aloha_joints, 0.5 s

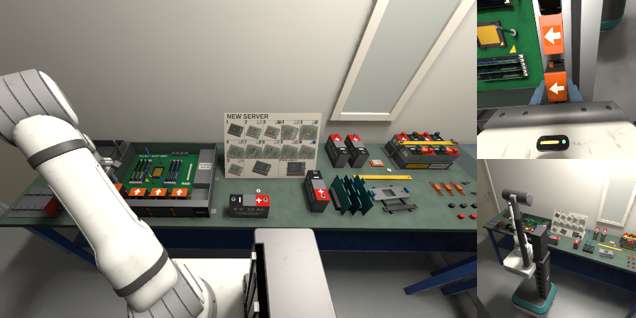R joints 47 37 103 -2 42 136, 419 -393 92, -4 0 -100, 1 100 0, 37. Torso joints 555. Base. Head -90 46. Camera -76 69 737, 0 -70 -72, -100 0 0
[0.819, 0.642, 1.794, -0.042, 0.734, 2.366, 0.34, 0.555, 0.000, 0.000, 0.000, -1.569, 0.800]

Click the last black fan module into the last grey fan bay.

[0.823, 0.655, 1.807, -0.033, 0.702, 2.365, 0.24, 0.555, 0.000, 0.000, 0.000, -1.568, 0.800]
